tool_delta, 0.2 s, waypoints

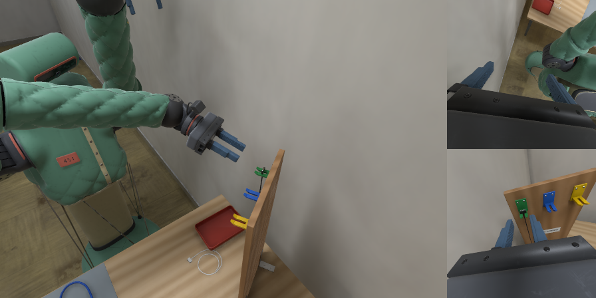R 39 459 499, 86 34 -39, -41 0 -91, 34. L -300 281 1133, 22 95 -24, -74 0 -67, 110. Camera 1001, 0 67 74, 100 -1 0

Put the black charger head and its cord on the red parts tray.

R501503499500500500500 L501503499500500500500
